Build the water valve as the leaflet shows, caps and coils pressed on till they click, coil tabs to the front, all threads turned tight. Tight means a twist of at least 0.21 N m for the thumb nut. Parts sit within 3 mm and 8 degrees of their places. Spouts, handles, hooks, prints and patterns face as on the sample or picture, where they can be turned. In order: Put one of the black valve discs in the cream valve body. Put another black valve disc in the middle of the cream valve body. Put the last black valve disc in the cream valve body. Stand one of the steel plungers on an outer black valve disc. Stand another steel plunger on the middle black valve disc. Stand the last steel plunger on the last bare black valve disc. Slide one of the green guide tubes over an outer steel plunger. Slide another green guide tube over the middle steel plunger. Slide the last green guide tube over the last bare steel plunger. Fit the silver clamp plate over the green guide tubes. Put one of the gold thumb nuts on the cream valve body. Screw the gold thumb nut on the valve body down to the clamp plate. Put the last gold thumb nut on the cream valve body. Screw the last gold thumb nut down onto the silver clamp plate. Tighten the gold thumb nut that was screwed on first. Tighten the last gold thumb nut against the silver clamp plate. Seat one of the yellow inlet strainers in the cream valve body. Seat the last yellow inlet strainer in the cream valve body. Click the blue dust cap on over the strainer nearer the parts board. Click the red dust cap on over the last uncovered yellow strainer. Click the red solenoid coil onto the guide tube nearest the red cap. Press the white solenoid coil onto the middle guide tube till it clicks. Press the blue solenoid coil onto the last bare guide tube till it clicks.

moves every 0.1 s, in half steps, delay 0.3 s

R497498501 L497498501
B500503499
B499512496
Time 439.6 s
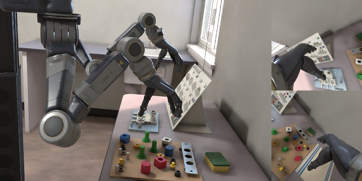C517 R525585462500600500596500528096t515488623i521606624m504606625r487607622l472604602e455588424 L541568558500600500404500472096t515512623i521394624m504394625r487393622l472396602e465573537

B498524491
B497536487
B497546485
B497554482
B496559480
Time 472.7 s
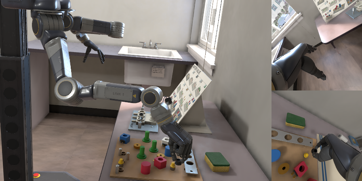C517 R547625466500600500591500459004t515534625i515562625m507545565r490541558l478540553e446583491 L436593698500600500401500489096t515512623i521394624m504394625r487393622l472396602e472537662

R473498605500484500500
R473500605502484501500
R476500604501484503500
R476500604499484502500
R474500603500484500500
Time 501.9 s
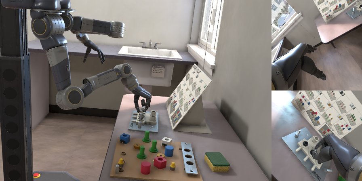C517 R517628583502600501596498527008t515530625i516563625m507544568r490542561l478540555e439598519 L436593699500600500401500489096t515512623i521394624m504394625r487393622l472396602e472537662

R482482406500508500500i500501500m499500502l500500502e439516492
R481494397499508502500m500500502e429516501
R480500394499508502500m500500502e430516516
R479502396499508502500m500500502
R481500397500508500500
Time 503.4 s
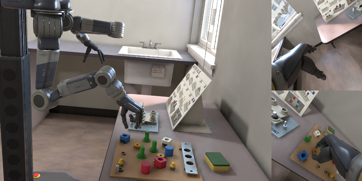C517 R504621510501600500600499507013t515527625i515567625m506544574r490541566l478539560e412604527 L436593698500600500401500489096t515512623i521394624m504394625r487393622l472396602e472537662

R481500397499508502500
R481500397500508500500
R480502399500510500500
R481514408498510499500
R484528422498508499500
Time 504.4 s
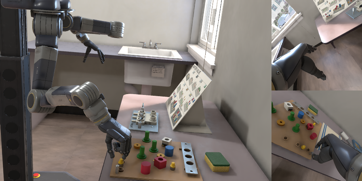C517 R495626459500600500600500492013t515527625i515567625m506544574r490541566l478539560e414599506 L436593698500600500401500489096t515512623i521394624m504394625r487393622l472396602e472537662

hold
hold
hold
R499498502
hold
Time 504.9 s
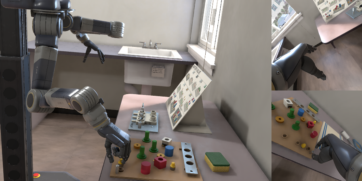C517 R495629458500600500600500492013t515527625i515567625m506544574r490541566l478539560e414599507 L436593698500600500401500489096t515512623i521394624m504394625r487393622l472396602e472537662

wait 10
R499510502
R499520502
R499524502
R497522501
R498512499
R498504499
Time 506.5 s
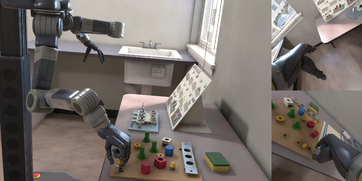C517 R495631458500600500600500492013t515527625i515567625m506544574r490541566l478539560e414600508 L436593698500600500401500489096t515512623i521394624m504394625r487393622l472396602e472537662

hold
Rt500505500i500496500
Rt500506500i500495500
Ri500495500
Rt500505500i501495500
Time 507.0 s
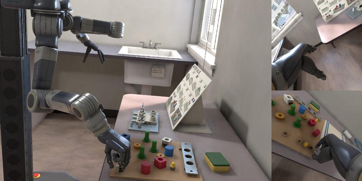C517 R495635458500600500600500492013t515527625i515567625m506544574r490541566l478539560e414600509 L436593698500600500401500489096t515512623i521394624m504394625r487393622l472396602e472537662

Rt500505500i501495500
Rt500505500i501495500
Rt500501499i500498499
Rt500505498i500494498m500500499r500500499l501501499
Rt501508497i501492497m500500497r500500497l501500497
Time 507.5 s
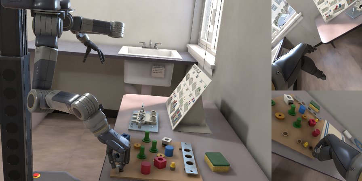C517 R495634459500600500600500492001t515535625i516560626m506544574r490541566l478539560e414600509 L436593698500600500401500489096t515512623i521394624m504394625r487393622l472396602e472537662

Ri501493498l501500497
Rm500500497r500500497l501500497
Rm500500497r500500497l501501497
Rm500500497
R498496499m500500497r500500497l500501498
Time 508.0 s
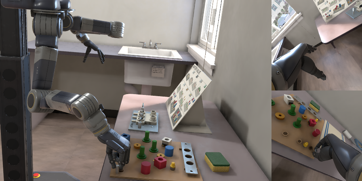C517 R495635458500600500600500492000t515536624i516558625m506544572r490540564l479539557e414600509 L436593698500600500401500489096t515512623i521394624m504394625r487393622l472396602e472537662

R498480499
R499460502m500500497r500501497l500501498
R502436507
R502420518500498500500
R510434548500494500500
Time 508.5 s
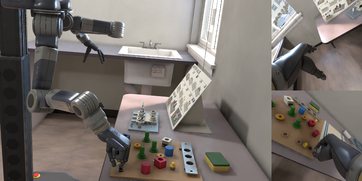C517 R495632458500600500600500492000t515536624i516558625m506544568r490540560l479540553e414600508 L436593698500600500401500489096t515512623i521394624m504394625r487393622l472396602e472537662

R517458579502492501500
R519480597501492503500e499510525
R522494602500492500500e496512533
R522500602500492500500
R522500602500494500500
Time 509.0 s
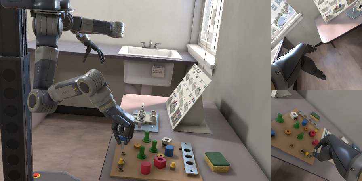C517 R498616471500600500600500497000t515536624i516558625m507544566r490541558l479541552e416599507 L436593698500600500401500489096t515512623i521394624m504394625r487393622l472396602e472537662

R522498602500494500500
R522498602503492499500
R520500601503492499500
R520500601500492500500
R518498601500492500500
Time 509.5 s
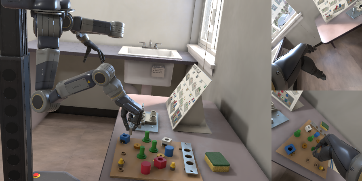C517 R505616500500600500600500503000t515536624i516558625m507544566r490541558l479541552e415602517 L436593698500600500401500489096t515512623i521394624m504394625r487393622l472396602e472537662

R517500603500492500500e511498493
R515500604500494500500e518496487
R513498603501494498500e526496486
R511498602501492498500e535494485
R511500602502492501500
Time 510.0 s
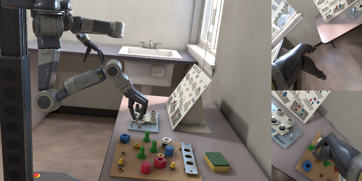C517 R510616529500600500599500511000t515536624i516558625m507544566r490541558l479541552e417603519 L436593698500600500401500489096t515512623i521394624m504394625r487393622l472396602e472537662

R510500604502492501500
R508498603501492498500
R509498602501494498500
R509498602500494500500
R508498603500492500500e576472514
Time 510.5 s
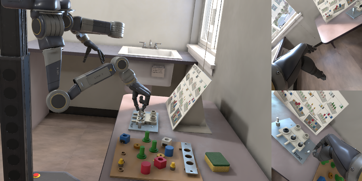C517 R514616558499600500598501518000t515536624i516558625m507544566r490541558l479541552e428601515 L436593698500600500401500489096t515512623i521394624m504394625r487393622l472396602e472537662

R507502601503492499500e571472522
R506512592503492499500
R505524579502494501500
R503532550
R499532519501498498500
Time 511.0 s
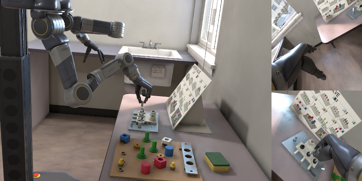C517 R517617586500600500597500524000t515536624i516558625m507544566r490541558l479541552e448594519 L436593699500600500401500489096t515512623i521394624m504394625r487393622l472396602e472537662

R497518501
hold
R499500497
hold
hold
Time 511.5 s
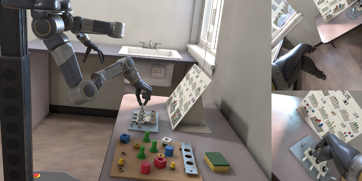C517 R518624596500600500596500527000t515536624i516558625m507544566r490541558l479541552e452593524 L436593699500600500401500489096t515512623i521394624m504394625r487393622l472396602e472537662

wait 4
R499498497
hold
hold
R499498497
hold
hold
hold
R497502497501500498500
R497504497502500494500
R496506499
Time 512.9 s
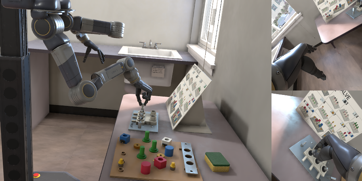C517 R518624595500600500596500527000t515536624i516558625m507544566r490541558l479541552e452593524 L436593699500600500401500489096t515512623i521394624m504394625r487393622l472396602e472537662

R496508499
R499508497
R499508497t500506498i501492497m500500499r500501499
R499508497
R498508499
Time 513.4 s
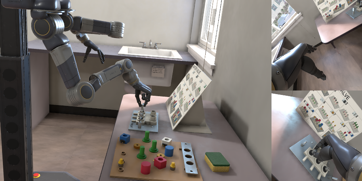C517 R518626595502600501596498527000t515536624i516558625m507544566r490541558l479541552e449594523 L436593699500600500401500489096t515512623i521394624m504394625r487393622l472396602e472537662

R498508499
R498506499
R499504497t501508498i501494498
hold
hold
